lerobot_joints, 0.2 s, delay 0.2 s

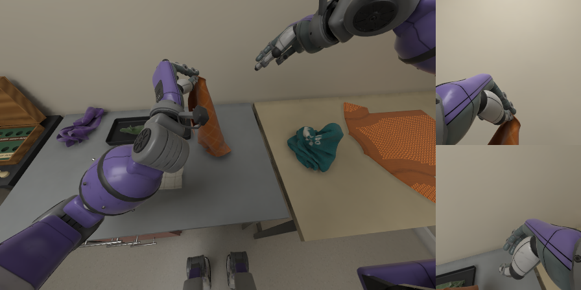R joints 122 65 -88 121 68 -59 105, 527 -153 1154, 20 63 -75, 90 -42 -11, 26, tips 15 26 124, 23 68 125, 6 67 125, -10 40 66. L joints 51 26 -50 137 -35 -74 103, 499 24 1145, 79 -51 -33, -60 -56 -57, 0, tips 11 -42 124, 22 -46 124, 6 -51 127, -10 -43 55. Torso joints 464. Base. Head -5 55. Camera 143 -6 1340, 57 -5 -82, -9 -100 0
{"right_j1.pos": 122.1, "right_j2.pos": 65.5, "right_j3.pos": -87.8, "right_j4.pos": 121.3, "right_j5.pos": 68.2, "right_j6.pos": -59.4, "right_j7.pos": 104.6, "right_grip.pos": 27, "right_thumb_x.pos": 14.9, "right_thumb_y.pos": 26.1, "right_thumb_z.pos": 124.2, "right_index_x.pos": 23.3, "right_index_y.pos": 67.7, "right_index_z.pos": 125.4, "right_middle_x.pos": 6.4, "right_middle_y.pos": 67.1, "right_middle_z.pos": 125.2, "right_ring_x.pos": -9.8, "right_ring_y.pos": 40.0, "right_ring_z.pos": 66.0, "left_j1.pos": 50.9, "left_j2.pos": 26.1, "left_j3.pos": -50.5, "left_j4.pos": 137.1, "left_j5.pos": -34.5, "left_j6.pos": -74.0, "left_j7.pos": 103.0, "left_grip.pos": 0, "left_thumb_x.pos": 10.6, "left_thumb_y.pos": -41.5, "left_thumb_z.pos": 124.2, "left_index_x.pos": 21.5, "left_index_y.pos": -46.2, "left_index_z.pos": 124.3, "left_middle_x.pos": 5.7, "left_middle_y.pos": -50.8, "left_middle_z.pos": 126.9, "left_ring_x.pos": -9.8, "left_ring_y.pos": -42.9, "left_ring_z.pos": 55.3, "t1.pos": 463.9, "forward.pos": 0.0, "left.pos": 0.0, "turn_left.pos": 0.0, "pan.pos": -4.9, "tilt.pos": 54.9}

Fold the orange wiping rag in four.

{"right_j1.pos": 114.3, "right_j2.pos": 75.7, "right_j3.pos": -89.0, "right_j4.pos": 124.8, "right_j5.pos": 67.3, "right_j6.pos": -41.3, "right_j7.pos": 99.7, "right_grip.pos": 28, "right_thumb_x.pos": 15.1, "right_thumb_y.pos": 26.1, "right_thumb_z.pos": 124.7, "right_index_x.pos": 23.3, "right_index_y.pos": 67.6, "right_index_z.pos": 125.4, "right_middle_x.pos": 6.4, "right_middle_y.pos": 67.0, "right_middle_z.pos": 125.2, "right_ring_x.pos": -9.8, "right_ring_y.pos": 40.0, "right_ring_z.pos": 66.5, "left_j1.pos": 60.5, "left_j2.pos": 34.7, "left_j3.pos": -50.0, "left_j4.pos": 139.9, "left_j5.pos": -16.6, "left_j6.pos": -70.6, "left_j7.pos": 92.0, "left_grip.pos": 0, "left_thumb_x.pos": 18.5, "left_thumb_y.pos": -71.2, "left_thumb_z.pos": 110.7, "left_index_x.pos": 19.2, "left_index_y.pos": -34.2, "left_index_z.pos": 118.7, "left_middle_x.pos": 4.8, "left_middle_y.pos": -33.8, "left_middle_z.pos": 116.9, "left_ring_x.pos": -9.8, "left_ring_y.pos": -42.1, "left_ring_z.pos": 56.0, "t1.pos": 463.2, "forward.pos": 0.0, "left.pos": 0.0, "turn_left.pos": 0.0, "pan.pos": -4.9, "tilt.pos": 54.9}
